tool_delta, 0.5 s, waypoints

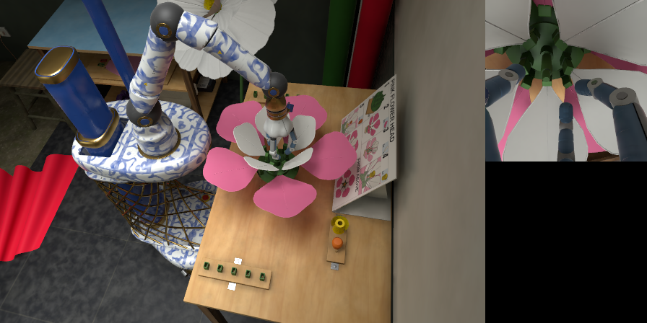R 20 979 702, 4 98 -21, 54 -20 -82, 52, tips 0 -60 146, 18 10 147, -18 10 147. Base. Camera 1933, -9 82 56, 99 11 0

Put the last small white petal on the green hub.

R504505500498501486499t500501500i500500501m500500500 B500500500
